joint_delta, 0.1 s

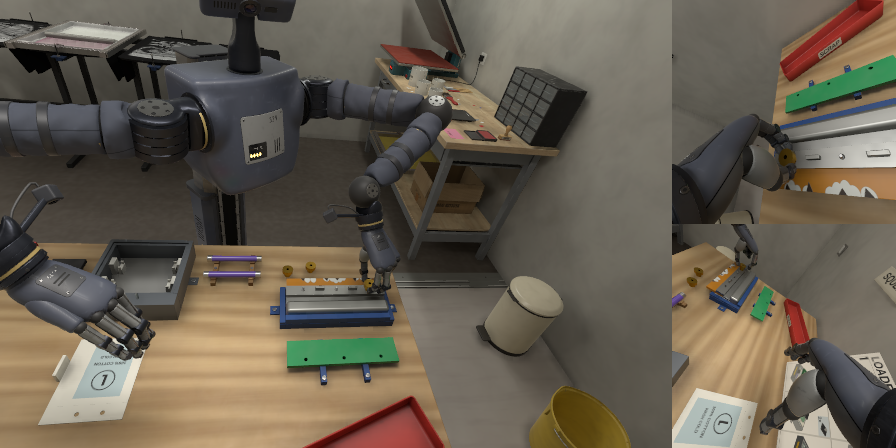R joints 80 116 -76 118 118 -62 -40, 329 -461 197, 0 0 -100, 80 60 0, 96, tips 15 -12 123, 21 106 124, 4 106 125, -13 107 122, -28 104 102. L joints 97 26 -115 117 45 -63 92, 485 25 66, 0 0 -100, -96 27 0, 19, tips 15 -29 124, 24 -63 125, 6 -64 124, -10 -43 56, -22 -42 51. Torso joints 710. Base. Camera 733 -495 670, -46 64 -61, 74 66 13

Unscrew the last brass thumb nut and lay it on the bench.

R501499512498503489506500 L475418548463565278738485t502484495i499508498m500508497r500500500l500500501 T493 B500500500
